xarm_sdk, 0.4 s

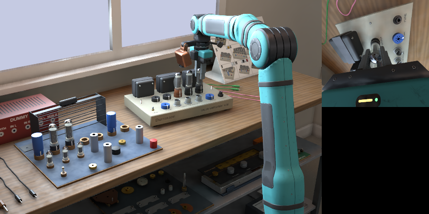R 679 -395 134, 1 -1 -100, -93 36 -1, 28. Camera -352 1100 762, 59 -70 -40, -76 -64 1
arm.set_servo_cartesian([679.0, -394.6, 134.5, -179.3, -0.1, -111.1])
arm.set_gripper_position(214)

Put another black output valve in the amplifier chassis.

arm.set_servo_cartesian([680.3, -394.8, 133.4, -179.9, 0.1, -111.1])
arm.set_gripper_position(0)
